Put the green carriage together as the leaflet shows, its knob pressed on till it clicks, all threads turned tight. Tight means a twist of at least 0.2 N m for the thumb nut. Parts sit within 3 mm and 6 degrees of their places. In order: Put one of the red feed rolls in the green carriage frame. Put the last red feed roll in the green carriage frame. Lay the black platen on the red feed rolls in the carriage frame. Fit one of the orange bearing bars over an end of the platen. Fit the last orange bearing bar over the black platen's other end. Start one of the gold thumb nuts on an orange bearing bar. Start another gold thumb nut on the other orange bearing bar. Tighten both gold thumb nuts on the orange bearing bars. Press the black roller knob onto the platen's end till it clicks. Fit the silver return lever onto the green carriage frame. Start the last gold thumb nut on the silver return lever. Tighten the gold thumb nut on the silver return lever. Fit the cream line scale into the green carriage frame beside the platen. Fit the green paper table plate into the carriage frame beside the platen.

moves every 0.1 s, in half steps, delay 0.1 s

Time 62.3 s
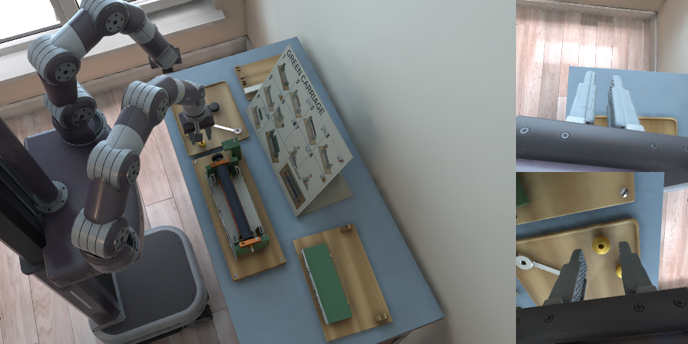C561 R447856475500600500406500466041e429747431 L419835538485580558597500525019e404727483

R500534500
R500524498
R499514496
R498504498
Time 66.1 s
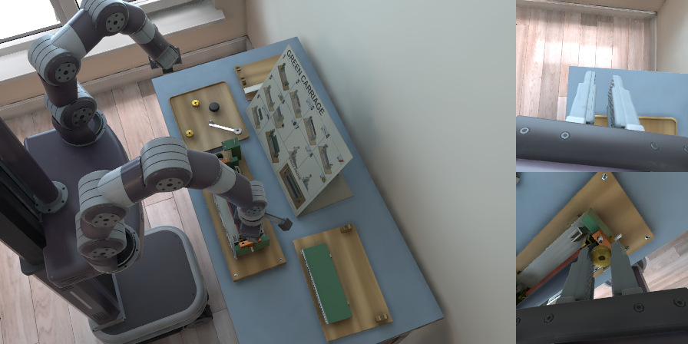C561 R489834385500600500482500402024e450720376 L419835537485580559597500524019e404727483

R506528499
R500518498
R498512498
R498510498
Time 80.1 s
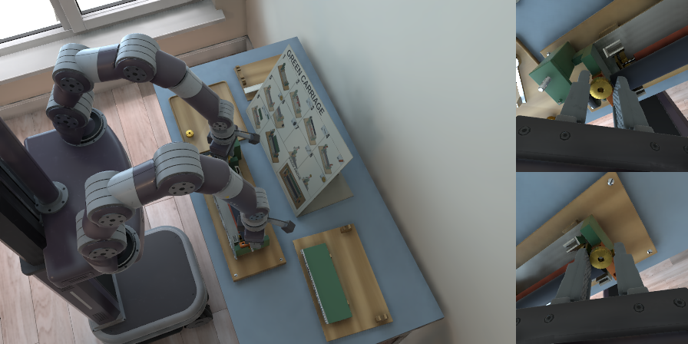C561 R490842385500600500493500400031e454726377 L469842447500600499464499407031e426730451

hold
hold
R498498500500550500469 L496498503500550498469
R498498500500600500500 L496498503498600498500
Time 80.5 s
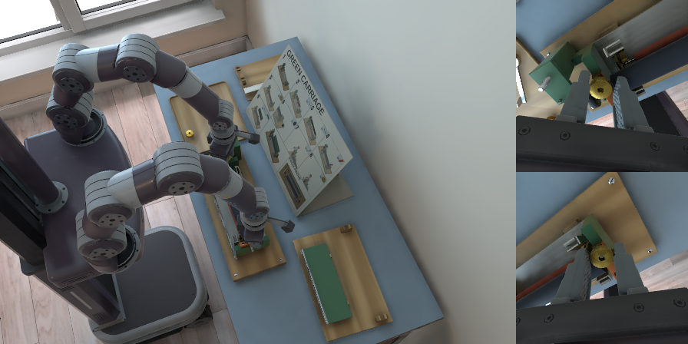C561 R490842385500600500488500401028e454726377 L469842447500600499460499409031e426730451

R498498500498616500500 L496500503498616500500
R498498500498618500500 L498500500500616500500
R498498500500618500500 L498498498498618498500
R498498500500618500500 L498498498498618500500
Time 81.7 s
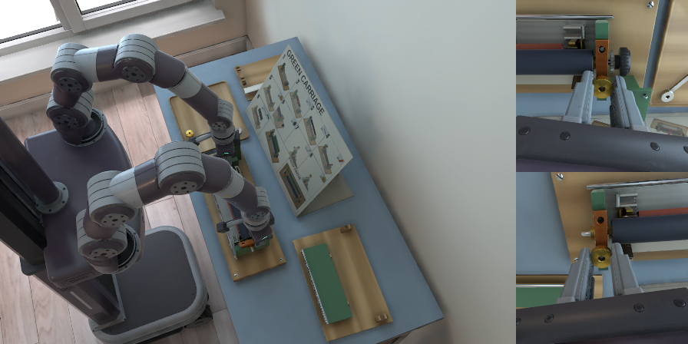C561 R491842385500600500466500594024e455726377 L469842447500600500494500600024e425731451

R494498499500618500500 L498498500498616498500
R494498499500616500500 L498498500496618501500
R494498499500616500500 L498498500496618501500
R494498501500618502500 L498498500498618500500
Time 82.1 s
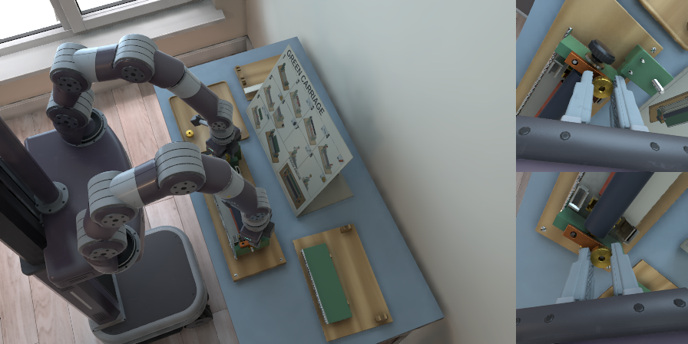C561 R491842384500600500552500586024e455726377 L469842447500600499574500567024e425731451

R494498501500618502500 L498498500498618500500
R494498501500618500500 L498498500498618500500
R494498501498618500500 L498498500498616500500
R494498501500618500500 L498498500498616500500
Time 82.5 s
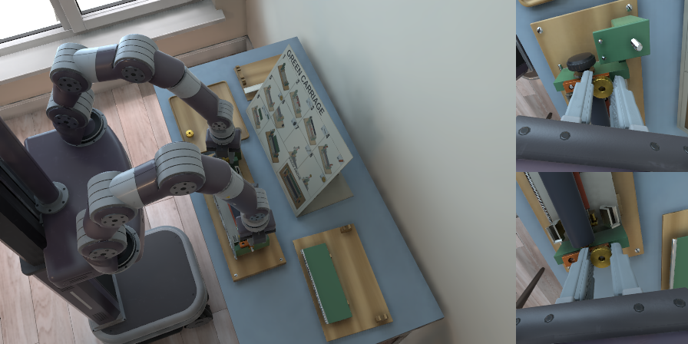C561 R491842384500600500599500513024e455726377 L469842447500600500599500484024e425731451

R494498503500616500500 L498498500498618500500
R496498503500600500500 L498496500498602500500
R496498503500518500500 L498488500498518500500
R498498500500430500510 L498482500500430500510
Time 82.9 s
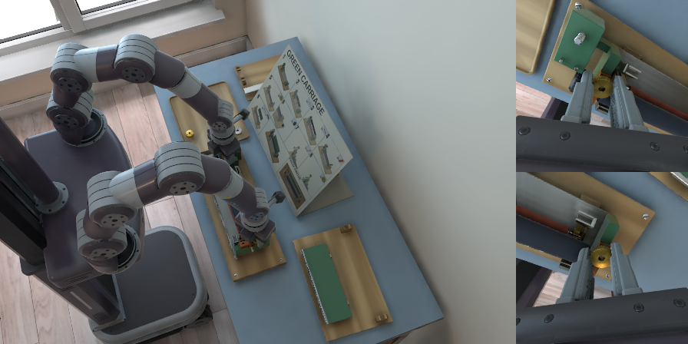C561 R490842384500600500582500442024e455725377 L469842447500600500562500421024e425731451

R498498500500390500507 L498480498502390500507
R498498502500382500500 L497482496502382500500
R498498502500382500500 L498498498502382500500
R500498502500382502500 L500502500502382500500
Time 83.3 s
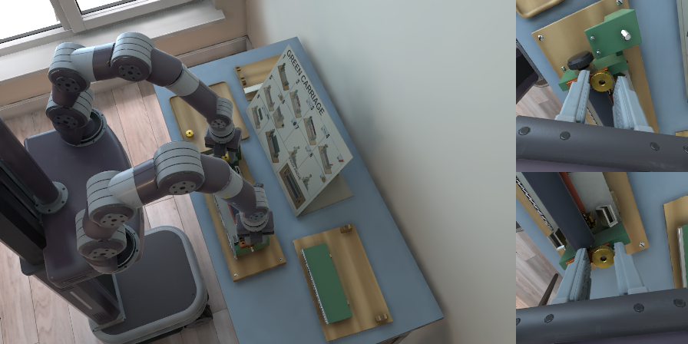C561 R490842385500600499598500519031e455726377 L469839447500600499600500491031e424729451

R500498500500382502500 L498500500500382500500
R500498500502382500500 L496498501500384500500
R498498500502382500500 L496498501500384502500
R498498502500382500500 L498498500502382502500
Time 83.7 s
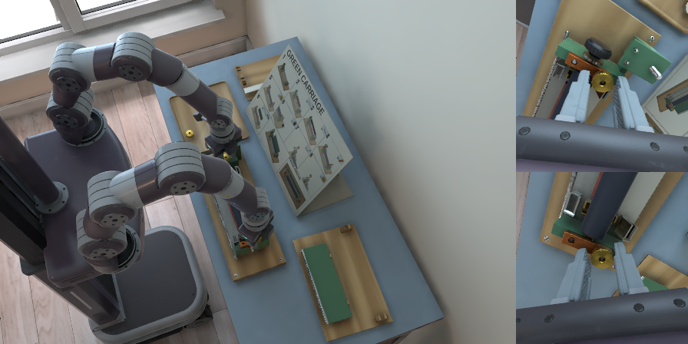C561 R491842385500600500546500589031e455726377 L469840447500600499570500572031e424729451

R498498502500384500500 L498500500502382500500
R498498500500384500500 L498500500502382500500
R496498501500382500500 L498498500500382500500
R496498503500382500500 L498498500500384500500
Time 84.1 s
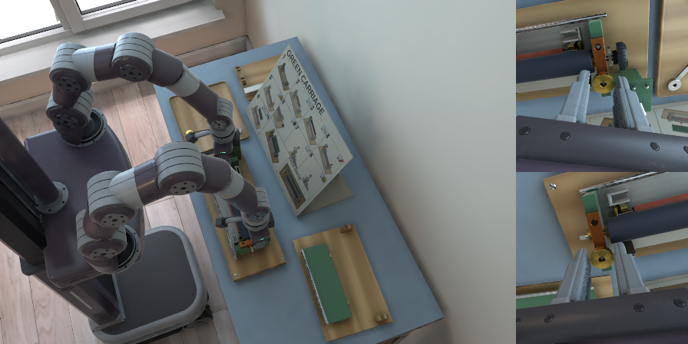C561 R491842385500600500460500592031e455726377 L469840447500600499487501599031e424729451

R496498503500384500500 L498498500502384500500
R498498500500384500500 L498498500502382500500
R498498500500382500500 L498498500502382500500
R496498501500382500500 L498498500500382500500
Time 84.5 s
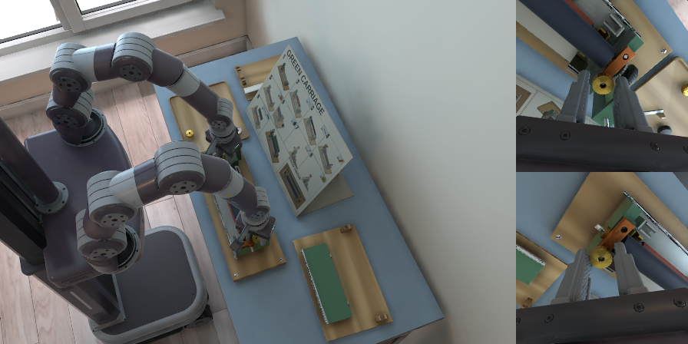C561 R491842385500600500404500526031e455726377 L469840447500600499415500552031e424729451

R496498501500382500500 L500498500500384500500
R496498499500382500500 L498498500502384500500
R498498498502384500500 L498498500502382500500
R498498498502384500500 L498500500502382500500
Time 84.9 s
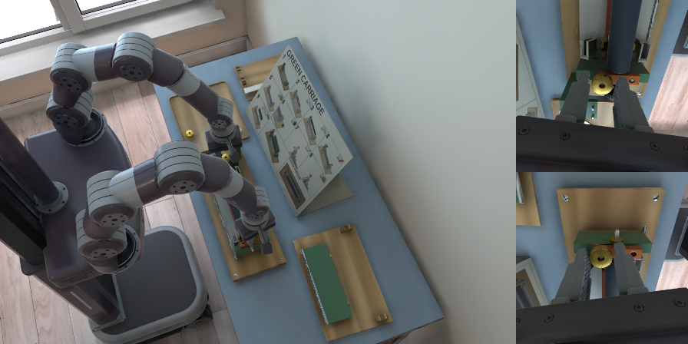C561 R490842385500600500419499441031e455726378 L469840447500600499406500467031e425729451

R498498500500382500500 L498508500502382500500
R498498500500390500500 L498514500502392500500
R498498500500432500500 L498510500500432500500
hold
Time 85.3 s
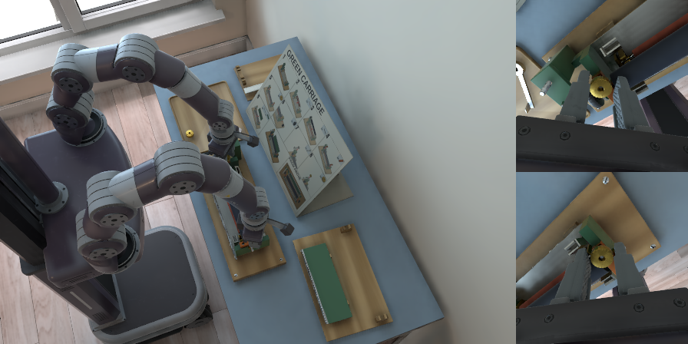C561 R490842385499600500488500401031e455726377 L469842447500600499460499408031e425730451

hold
hold
R498498500500500500500
R498498500500508500469 L498500500500508500469
R498498500500550500500 L496500503500550500500
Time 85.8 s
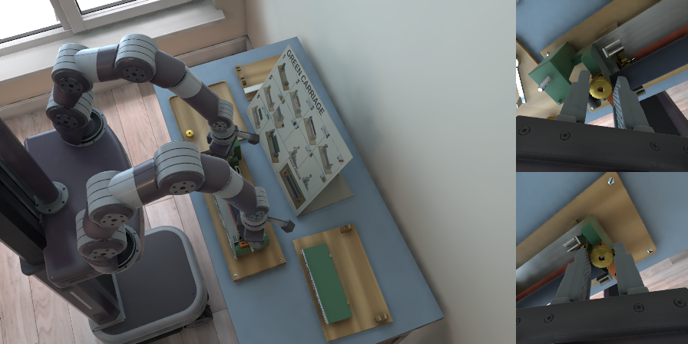C561 R490842385499600500492500400031e455726377 L469842447500600499464499407031e426731451

R498500500500594498500 L496498501498594500500
R498500500500614498500 L496498503498614500500
R498498500500618500500 L496498503498618498500
R498498500500618500500 L496498503498618498500
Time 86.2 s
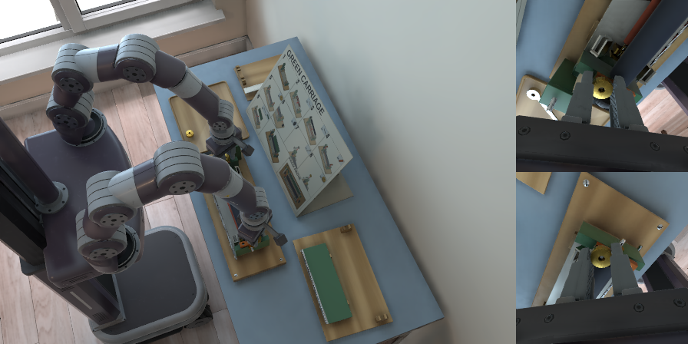C561 R490842385500600500438500421024e455726377 L469842447500600499419500442024e426731451

R498498500498618500500 L498498502500618500500
R498498500498618500500 L498498502500620500500
R498498498500618500500 L498498502498620500500
R498498498500618500500 L498498502498618500500
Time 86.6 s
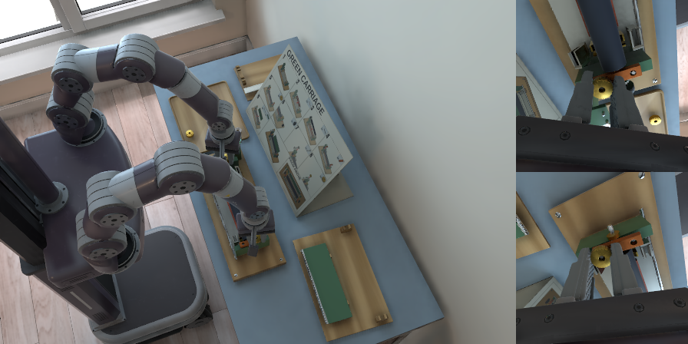C561 R491842385500600500400500499024e455726378 L469842447500600499404500527024e425731451

R498498498498616500500 L500498502498618498500
R496498499498616500500 L500498502500620498500
R496498499500618500500 L500498502500620498500
R496498499500618500500 L500498500498618498500
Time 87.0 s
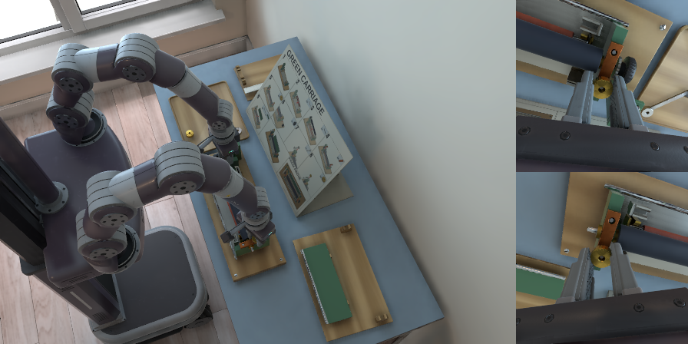C561 R491842385500600500437500577024e455726377 L468842447500600499461501592024e426731451

R496498499500618502500 L500498500498618498500
R496498499500618502500 L500498500498618498500
R494498499500618500500 L500498500498618498500
R494498499500618500500 L500498498498620498500
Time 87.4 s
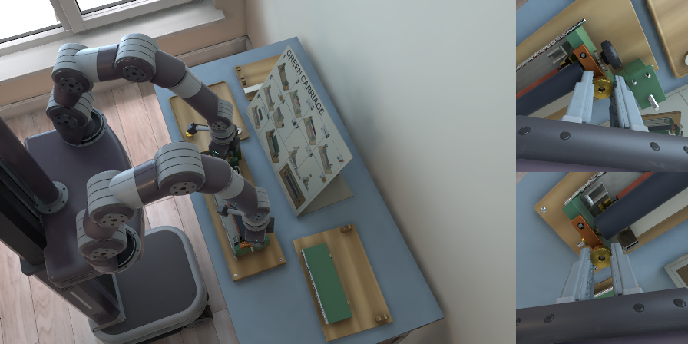C561 R491842385500600500521500598024e455726377 L468842447500600500547500588024e426731451

R494498501500616500500 L500498498498620500500
R494498501500616500500 L500498498496618501500
R494498501500618500500 L500498498496618501500
R494498501500618500500 L498498498498618498500
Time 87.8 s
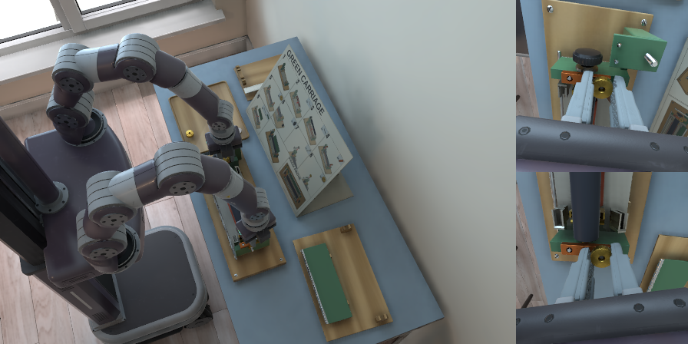C561 R491842384500600500589500545024e455726377 L469842448500600500598500518024e426731451

R494498501500618500500 L498498498498620498500
R496498501500618500500 L498498498498620500500
R496498503500600500500 L498496498498602500500
R496498501500518500500 L498488498498518500500
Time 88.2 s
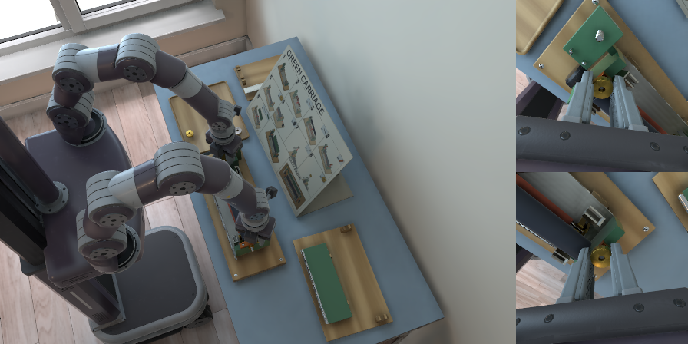C561 R491842384500600500591500458024e455726377 L469842447500600500575500434024e426731451

R498498500500430500510 L498480498500430500510
R498498500500390500507 L498478498500390500507
R498498500500382500500 L495488497500382500500
R500500502500382500500 L498498498500382500500
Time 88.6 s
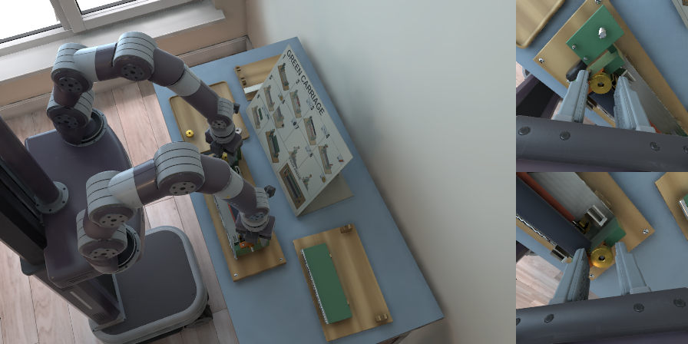C561 R490842384500600500599500485031e455726377 L469840447500600499591499458032e425729451

R500500502500382502500 L500500500502382502500e500506500
R500498502500382502500e508498501 L500500500502382502500e498506500
R498496500502382500500 L498498500502382500500
R498498500502382500500 L496498501500382500500
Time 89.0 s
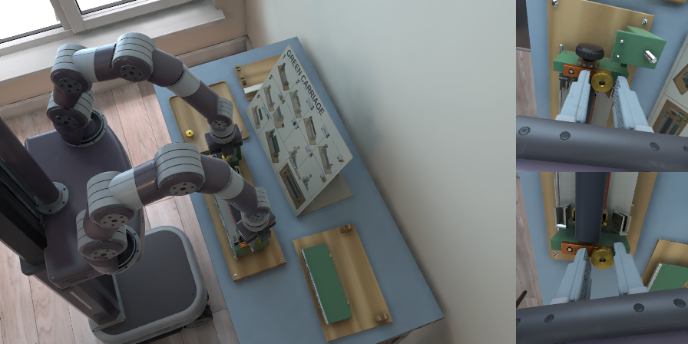C561 R491843385499600500573501568031e455726377 L469840447500600499589500545031e424730451

R498500500500382500500 L496500501500382500500
R498498502500384500500 L500498500502384500500
R498498502500384500500 L500498500502384502500
R498498502500382500500 L498498500500382500500
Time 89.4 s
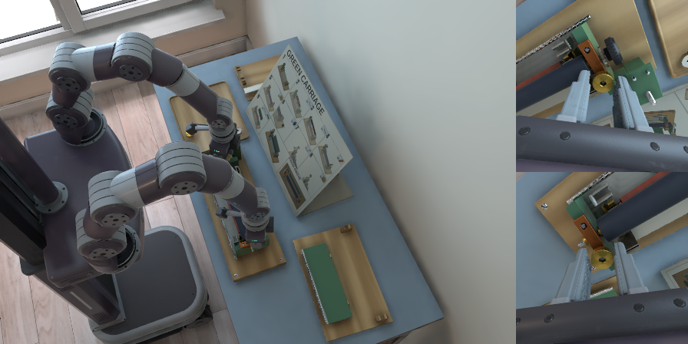C561 R491843385500600500492500600031e456726377 L469840447500600499521500598031e424729451

R496498501500382500500 L496500501500382500500
R496498501500382500500 L498500500502382500500
R496498501500384500500 L498498500502384500500
R498498500502384500500 L498498500502382500500
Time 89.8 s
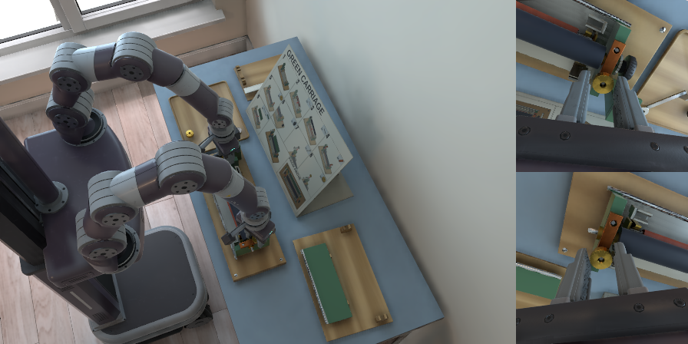C561 R491843385500600500417500556031e455726378 L469840447500600499437501578031e424729451

R498498500502382500500 L498498500502382500500
R498498500500382500500 L498498500500384500500
R496498501500382500500 L498498500500382500500
R496498501500384500500 L498498500502382500500
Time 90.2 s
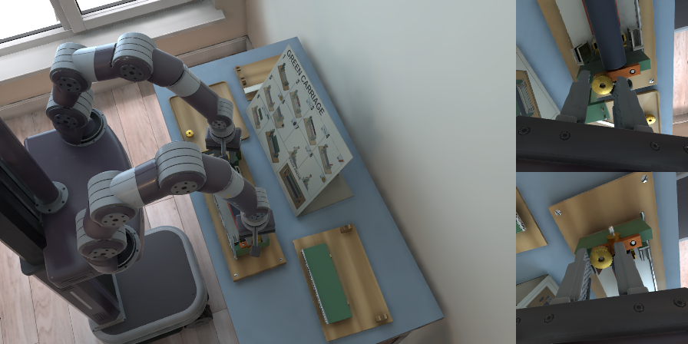C561 R491843385499600500404499471031e455726378 L469840447500600499400500499031e425729451

R498498498500384500500 L498500500502384500500
R498498498502382500500 L498508500502384500500
R498498498502390500500 L498514500502390500500
R498498500500432500500 L498510500500432500500
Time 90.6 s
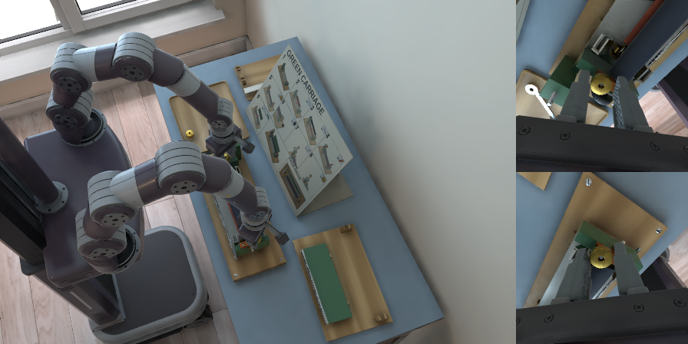C561 R490843385499600500463500407031e455726377 L469841447500600499438499422031e425730451

L498504500500476500500
hold
R498498500500500498500
hold
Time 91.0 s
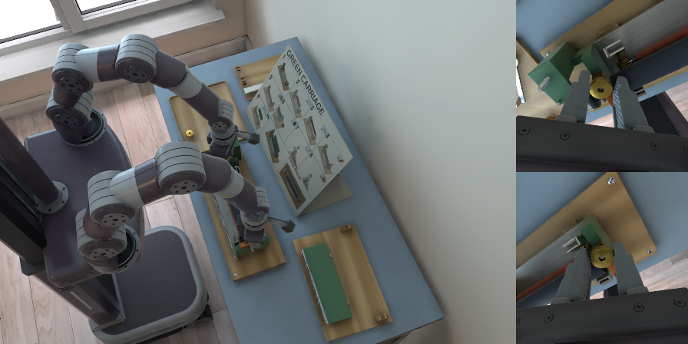C561 R490843385499600500492499400031e455726377 L469842447500600499465499406031e426731451

hold
hold
hold
R498498500500550500469 L498498502500550500469
R498498500500600500500 L496498503498600500500
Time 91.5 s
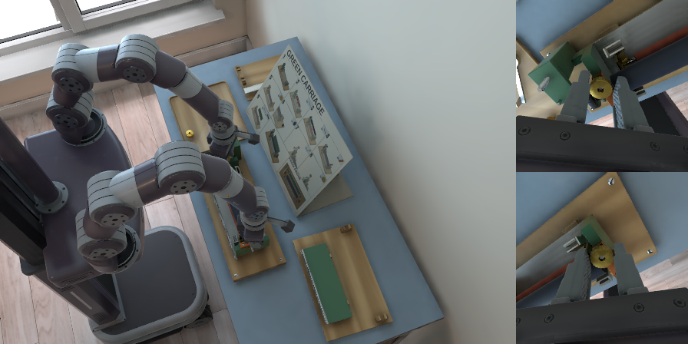C561 R490843385500600499487499401031e455726378 L469842447500600499460499408030e426731451

R498498500500616500500 L496498501498616498500
R498498500500618500500 L496498503498618498500
R498498500500618500500 L496498503498618500500
R498498500500618500500 L498498502500618500500
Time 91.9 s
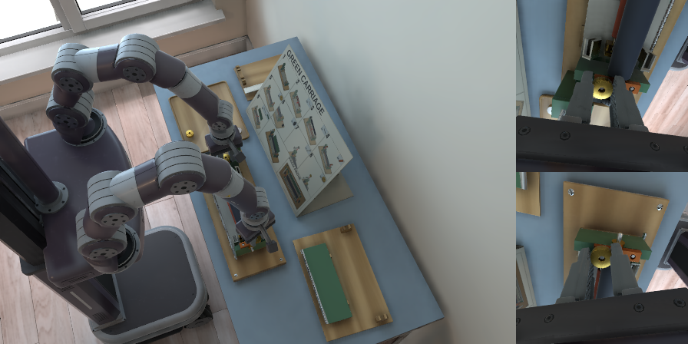C561 R491843385500600500416500446024e455726377 L469842447500600499404500472024e426731451

R498498500498618500500 L498498502500618500500
R498498498498618500500 L498498502498618500500
R498498498500618500500 L498498502498618500500
R498498498500618500500 L500498502498618498500
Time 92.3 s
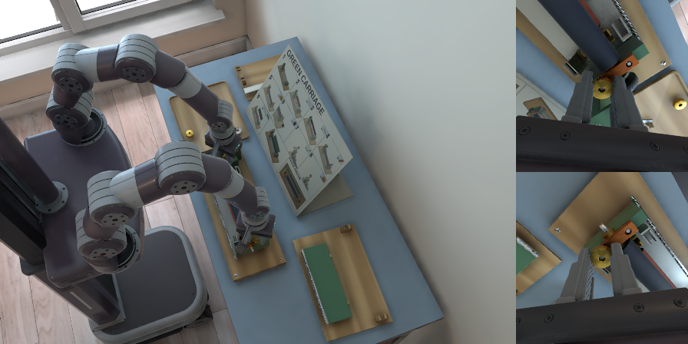C561 R491843385500600500405500532024e455726378 L469842447500600499418500557024e426731451

R496498499498618500500 L500498502498620498500
R496498499498618500500 L500498502498618498500
R496498499500616500500 L500498502498618498500
R496498499500616500500 L500498500498618498500
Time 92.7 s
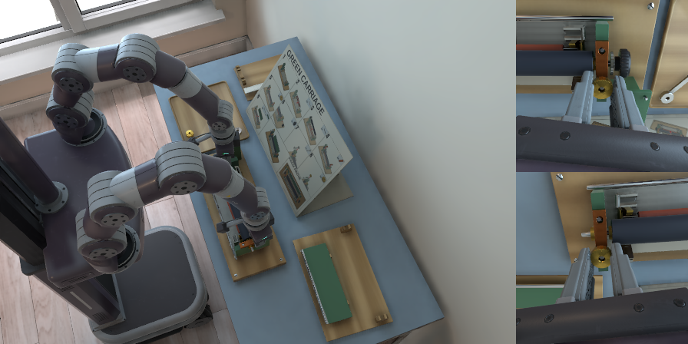C561 R491843385500600500466500594024e455726377 L468842447499600499494501600024e426731451

R496498499500618500500 L500498500498618498500
R496498499500618500500 L500498500498618498500
R496498499500618500500 L500498498498618498500
R494498501500618500500 L500498498498618500500
